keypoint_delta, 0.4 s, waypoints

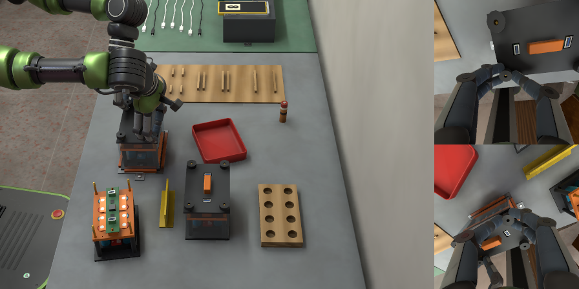R -154 884 977, -1 100 -1, -42 -2 -91, 10, tips 0 -14 144, 12 12 146, -12 14 146. L -228 887 1095, 1 100 2, -25 2 -97, 10, tips 0 15 144, 12 -12 146, -12 -12 145. Base. Camera 1004, 0 69 73, 100 0 0

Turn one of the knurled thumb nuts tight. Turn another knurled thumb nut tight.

R500498498510500482497501525t500499500i500501500m500501500 L500498502487499515508500475t500501500i500499500m500499500 B500500500
